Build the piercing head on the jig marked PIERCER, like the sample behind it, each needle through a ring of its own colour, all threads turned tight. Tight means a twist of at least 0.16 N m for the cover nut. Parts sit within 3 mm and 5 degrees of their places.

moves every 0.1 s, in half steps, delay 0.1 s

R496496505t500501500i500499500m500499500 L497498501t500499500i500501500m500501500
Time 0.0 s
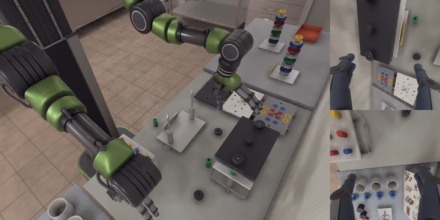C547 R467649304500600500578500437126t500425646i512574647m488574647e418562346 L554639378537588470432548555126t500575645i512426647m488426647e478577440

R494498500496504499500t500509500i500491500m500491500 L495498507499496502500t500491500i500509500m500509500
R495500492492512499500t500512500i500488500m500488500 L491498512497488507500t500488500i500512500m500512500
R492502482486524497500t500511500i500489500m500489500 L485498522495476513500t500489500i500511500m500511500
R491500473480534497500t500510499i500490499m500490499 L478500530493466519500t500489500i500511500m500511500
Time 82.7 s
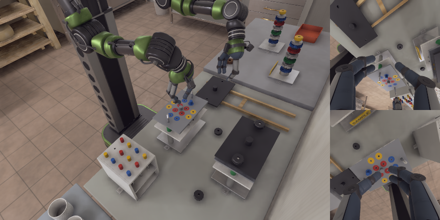C547 R503637391497600498411496454016t500483645i512516647m488516647e420590435 L552637424480598490526496404043t500531645i512471647m488471646e496583508

R406512375501506498500
R406512375501506498500
R406514377501506498500
R406514375501506498500
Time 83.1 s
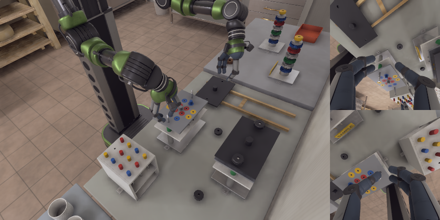C547 R488639371498600499410498457016t500483645i512516647m488516647e416589429 L552637424480598490526496404043t500531645i512471647m488471646e496583508

R406512375501506498500
R406512375501506498500
R406512375498506499500
R407514379498506499500
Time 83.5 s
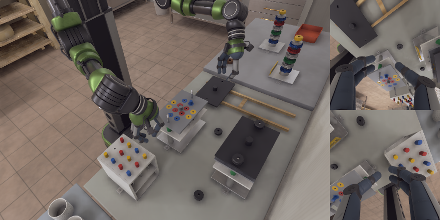C547 R472642349499600500408499461016t500483645i512516647m488516647e413585416 L552637424480598490526496404043t500531645i512471647m488471646e496583508

R416524393498506499500
R433536412501506498500
R455560444
R475574471
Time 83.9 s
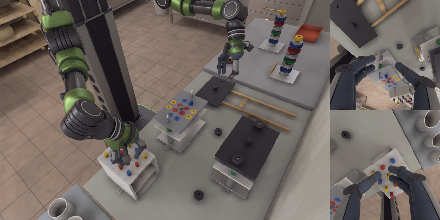C547 R461645334500600500407500463016t500483645i512516647m488516647e411580407 L552637424481598490526496404043t500531645i512471647m488471646e496583508

R490572492
R496556500497500501500
R499532502
hold
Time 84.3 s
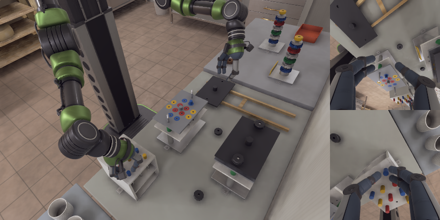C547 R458657330500600501407500464016t500483645i512516647m488516647e412575400 L552637424481598490526496404043t500531645i512471647m488471646e496583508

hold
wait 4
R500496504
R502496505
hold
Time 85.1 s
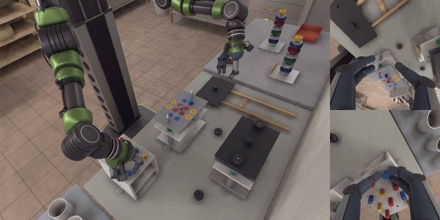C547 R458658330500600500407500464016t500483645i512516647m488516647e412575400 L552637424480598490526496404043t500531645i512471647m488471646e496583508

hold
hold
hold
R499496504t500505500i500495500m500495500
R499494504
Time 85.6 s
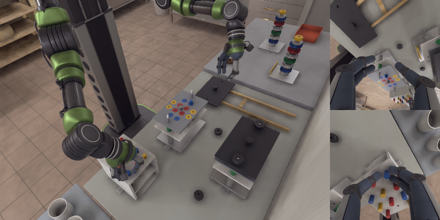C547 R458658330500600500407500464016t500483645i512516647m488516647e412575400 L552637424481598490526496404043t500531645i512471647m488471646e496583508

Rt500505500i500495500m500495500
R499490504t500505500i500495500m500494500
R498470506t500505500i500495500m500494500
R499442504t500501499i500499499m500498499
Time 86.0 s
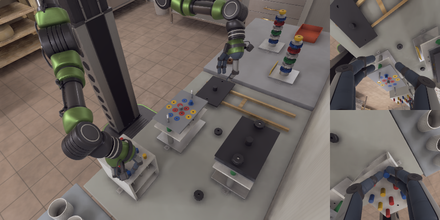C547 R458657330500600500407500464005t500489646i512510647m488510648e412576401 L552637424480598490526496404043t500531645i512471647m488471646e496583508

R499406504t500504498i500497498m500497498
R499376504t500507496i500495497m500495497
R500356506t500509496i500494498m500493497
R500348506i500494498
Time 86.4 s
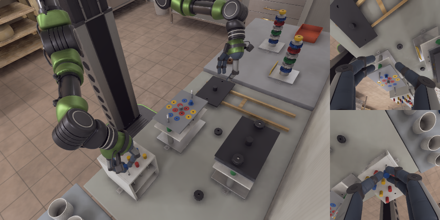C547 R458641330500600500407500464003t500490645i512509646m488510647e410579405 L552637424480598490526496404043t500531645i512471647m488471646e496583508

R501344509
R505346515500498500500
R519358535500492500500
R534378562500486500500
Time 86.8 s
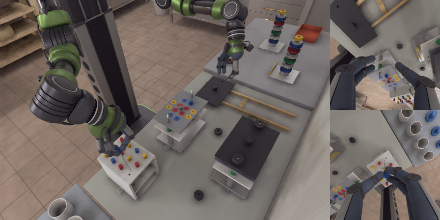C547 R459617332500600499407500463002t500490645i512509646m488510647e411578404 L552637424480598490526496404043t500531645i512471647m488471646e496583508

R553412593499480502500
R564448614499476502500
R573476628499472502500
R576494633499470502500
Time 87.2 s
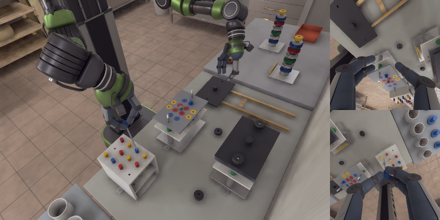C547 R467607344500600499411499454002t500490645i512509646m488510647e414580408 L552637424481598490526496404043t500531645i512471647m488471646e496583508

R577502636501470503500
R577504634499470502500
R577506634499470502500
R577506634499470502500
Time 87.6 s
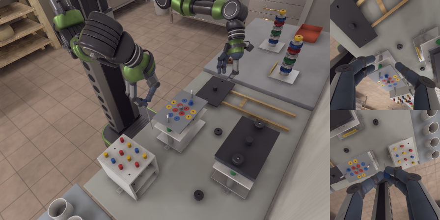C547 R479607364499600498420498440002t500490645i512509646m488510647e418584418 L552637424480598490526496404043t500531645i512471647m488471646e496583508

R577506634502470501500
R577506636502470501500
R577504634500472500500
R577504634499472502500
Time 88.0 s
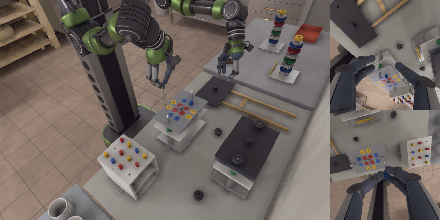C547 R492608385498600498431497428002t500490645i512509646m488510647e422587427 L552637424480598490526496404043t500531645i512471647m488471646e496583508

R576506633499472502500
R574514631499470502500
R564538614500474500500
R551564590500480500500
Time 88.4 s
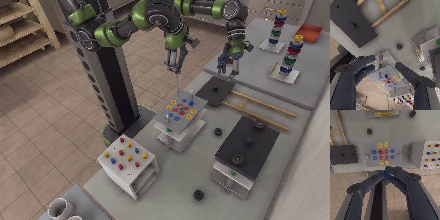C547 R504609405497600496443495418002t500490645i512509646m488510647e427587434 L552637424480598490526496404043t500531645i512471647m488471646e496583508

R530578556
R514576531
R502554511
R499530504501498498500
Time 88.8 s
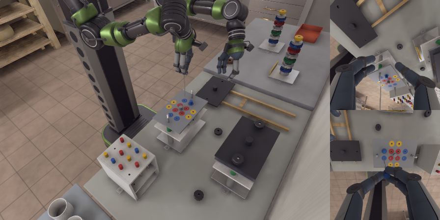C547 R509621414497600496448495415002t500490645i512509646m488510647e428588439 L552637425480598490526496404043t500531645i512471647m488471646e496583508

hold
Ri500496498m500492496
R497500501500500500500
hold
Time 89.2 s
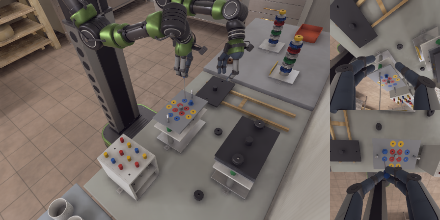C547 R509623414497600496449496414002t500490645i512509646m488510646e427588439 L552637424480598490526496404043t500531645i512471647m488471646e496583508

R497498501
hold
hold
R496498500
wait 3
R498504499
R500508500
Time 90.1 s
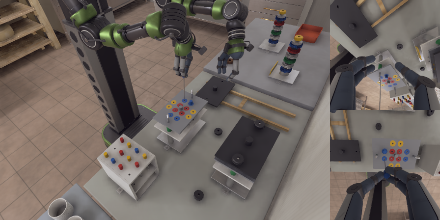C547 R509623414497600496449496414002t500490645i512509646m488510646e427588439 L552637424480598490526496404043t500531645i512471647m488471646e496583508

R500510500
R500510500
R497510501
R497512501
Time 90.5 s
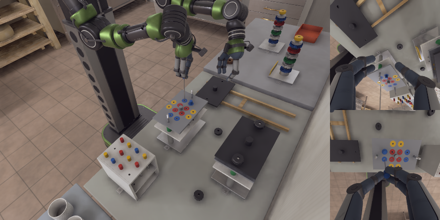C547 R509625414497600496449496414002t500490645i512509646m488510646e427588439 L552637424480598490526496404043t500531645i512471647m488471646e496583508

R497510501
R497506501
hold
hold
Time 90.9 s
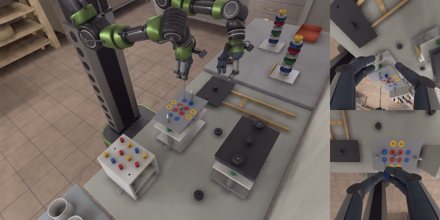C547 R509627414497600496449496414002t500490645i512509646m488510646e426589439 L552637424480598490526496404043t500531645i512471647m488471646e496583508

hold
R497516501
R495534502501500498500
R495552502
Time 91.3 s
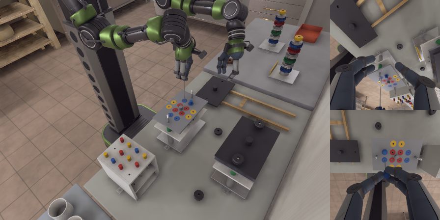C547 R509628414497600496449496414002t500490645i512509646m488510646e426589439 L552637424480598490526496404043t500531645i512471647m488471646e496583508

R495560502
R497566501499500497500
R497570501
R497580501
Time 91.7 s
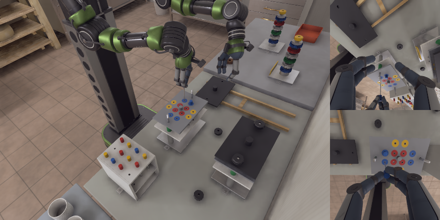C547 R509637414498600497449496414002t500490645i512509646m488510646e424590440 L552637424480598490526496404043t500531645i512471647m488471646e496583508

R497586501
R497580501
R497568501
R499550502
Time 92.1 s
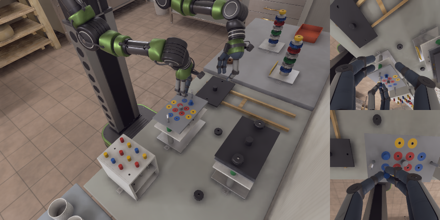C547 R509652414498600496449496414002t500490645i512509646m488510646e424590441 L552637424480598490526496404043t500531645i512471647m488471646e496583508

R499536502
R499522502
hold
R497502501
